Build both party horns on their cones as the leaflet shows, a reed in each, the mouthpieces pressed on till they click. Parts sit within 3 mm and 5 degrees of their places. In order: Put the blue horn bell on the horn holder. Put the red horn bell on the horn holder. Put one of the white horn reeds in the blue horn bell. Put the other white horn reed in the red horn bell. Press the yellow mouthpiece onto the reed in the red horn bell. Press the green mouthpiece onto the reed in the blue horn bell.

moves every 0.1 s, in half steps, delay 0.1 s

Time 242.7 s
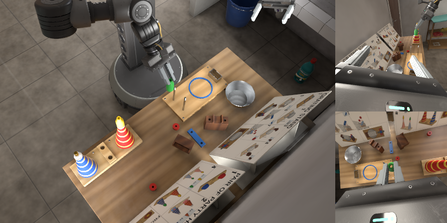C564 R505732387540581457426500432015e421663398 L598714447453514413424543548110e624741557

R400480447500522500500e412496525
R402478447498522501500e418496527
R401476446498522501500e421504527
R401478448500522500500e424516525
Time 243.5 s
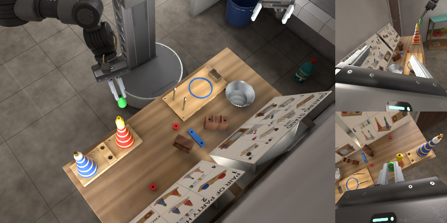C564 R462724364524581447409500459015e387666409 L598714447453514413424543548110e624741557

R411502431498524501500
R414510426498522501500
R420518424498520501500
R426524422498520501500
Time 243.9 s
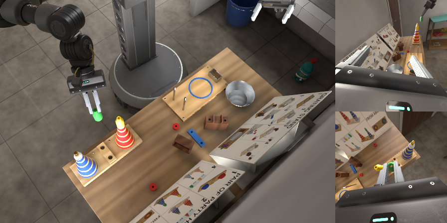C564 R443724350515581444403500474015e378672412 L598714447453514413424543548110e624741557

R433526425498520501500
R448522439498516501500
R464516457497510500500
R481508477
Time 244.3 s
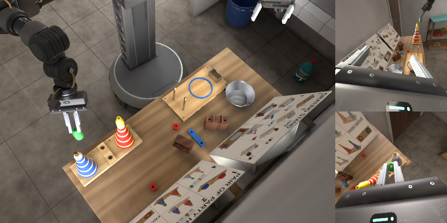C564 R429729335507581442401499487015e377677412 L598714447453514413424543548110e624741557

R494500492500502500500
hold
hold
hold
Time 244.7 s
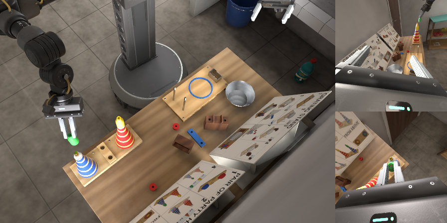C564 R426730332506581442401499489015e377677411 L598714447453514413424543548110e624741557

hold
R503500483
R504502465
R507504458
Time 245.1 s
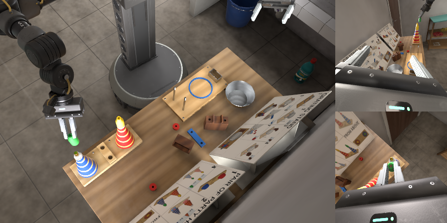C564 R427730331506581442401499489015e378677411 L598714447453514413424543548110e624741557

R506508461
R504518475
R500526490e503518493
R499526498
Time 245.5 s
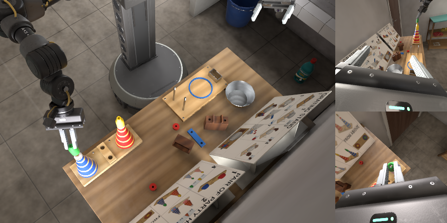C564 R428732323506582442401499489015e383676408 L598714447453514413424543548110e624741557

R498524501
R500520500
R500518500
R500516500
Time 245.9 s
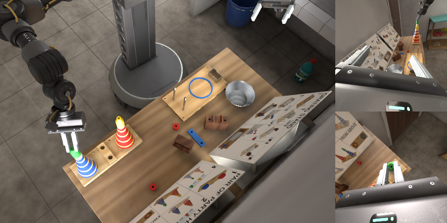C564 R428738323506581442401499489015e382679407 L598714447453514413424543548110e624741557

R498516501
R498518501
R500522500
hold
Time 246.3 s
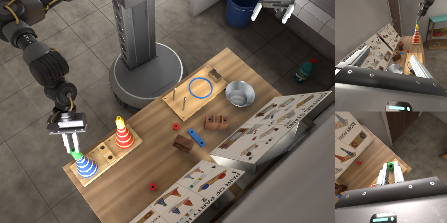C564 R428740323506581441401499489015e382681407 L598714447453514413424543548110e624741557

R499518498
hold
hold
R499516498
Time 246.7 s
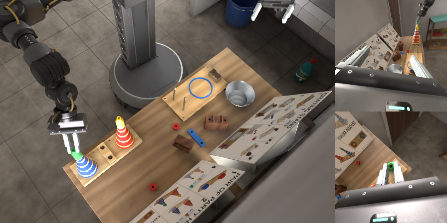C564 R428741323506581441401499489015e382681407 L598714447453514413424543548110e624741557

R499518498
hold
hold
R497518500503500500500
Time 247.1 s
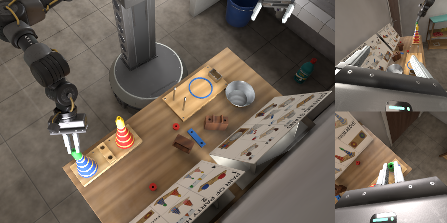C564 R428741323506580441401499489015e382682407 L598714447453514413424544548110e624741557

hold
hold
R499510498
R499502498504500499520
R499500498
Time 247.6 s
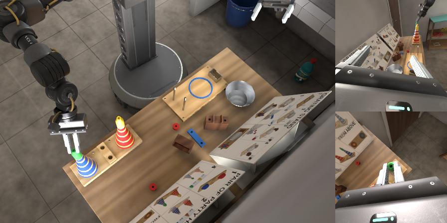C564 R428741323506580440401499489015e381682407 L598714447453514413424543548110e624741557

R500498500
hold
hold
hold
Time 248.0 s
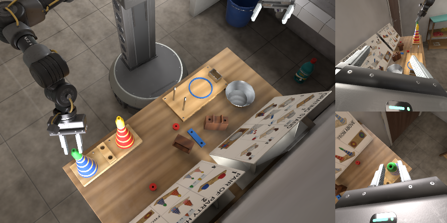C564 R428741323506581442401500489035e382681407 L598714447453514413424543548110e624741557

hold
R500484500
R500468503500500500507
R500462510
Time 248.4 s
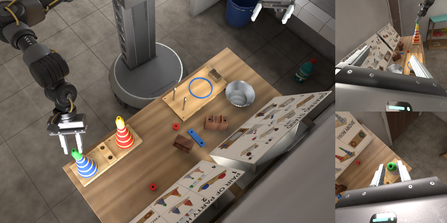C564 R428740323506581442401500489035e382681407 L598714446453514413424543548110e624741557

R498468521501500502526
R494462539
R493450555500500500524
R493442565
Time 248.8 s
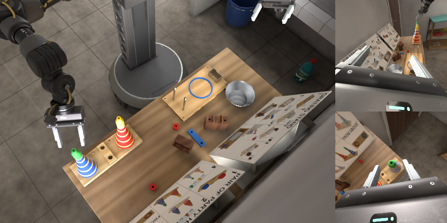C564 R427732327506581442401499489061e380679409 L598714447453514413424543548110e624741557

R494442566500500500515e476484522
R494454554e482478520
R497470537e488474518
R498484518e495480511
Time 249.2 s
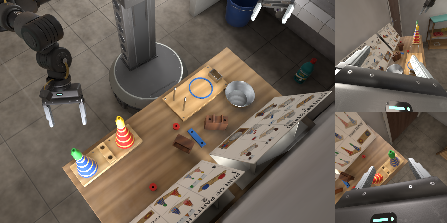C564 R426721340506581441401499489090e374676414 L598714447453514413424543548110e624741557

hold
hold
hold
hold
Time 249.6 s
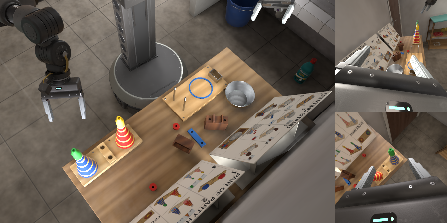C564 R426719343506581442401499489090e374674415 L598714447453514413424543548110e624741557

hold
hold
hold
hold
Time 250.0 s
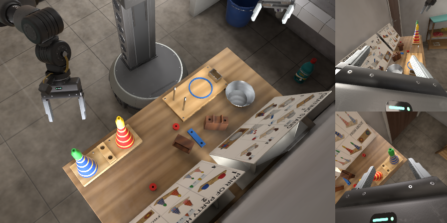C564 R426719343506581442401499489090e374674415 L598714447453514413424543548110e624741557

hold
hold
hold
hold
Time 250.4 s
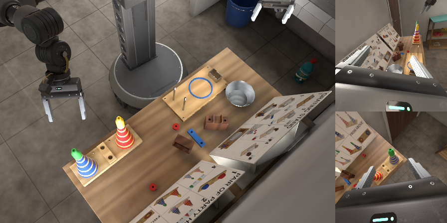C564 R426719343506581442401499489090e374674415 L598714447453514413424543548110e624741557

done
